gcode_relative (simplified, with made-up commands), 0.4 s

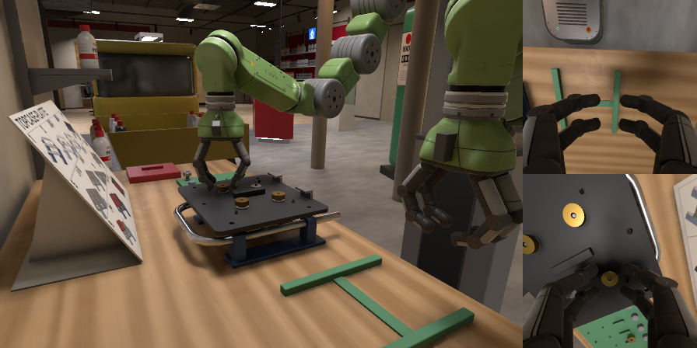R 584 -99 95, 1 0 -100, 90 -43 0, 32, tips 19 -24 146, 18 24 147, -18 23 146, -18 -25 147. L 433 311 112, 0 0 -100, -1 100 0, 24, tips 18 20 131, 18 -20 131, -18 -20 131, -18 20 130. Base. Camera 818 536 302, -44 -85 -28, -89 46 0

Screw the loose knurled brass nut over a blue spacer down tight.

T1 G91 G1 X4.6 Y3.5 Z3.6 A0.0 B-0.1 C49.6 S32.6
T2 G91 G1 X0.0 Y0.0 Z0.0 A0.0 B0.0 C0.0 S24.3
